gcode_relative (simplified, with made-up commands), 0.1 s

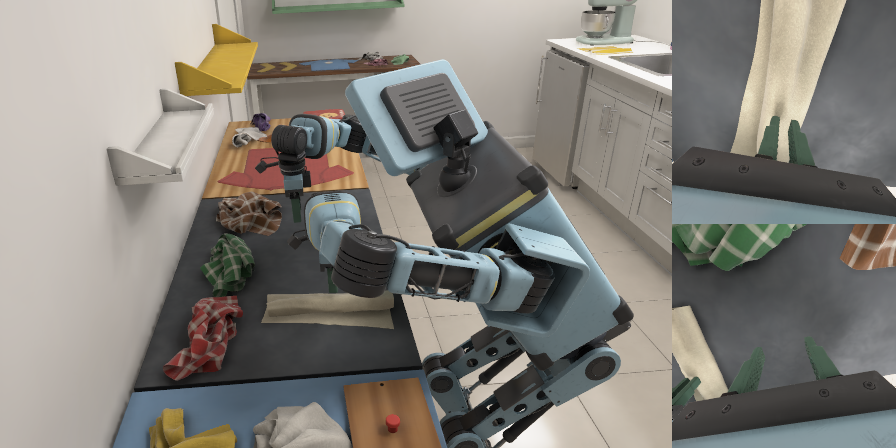R 521 -227 944, -2 -2 -100, 0 -100 2, 56. L 441 17 864, -1 0 -100, -9 -100 0, 14. Base. Camera 476 1108 1600, -4 -88 -46, -100 7 -4

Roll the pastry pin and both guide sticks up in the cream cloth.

T2 G91 G1 X0.1 Y0.2 Z-1.7
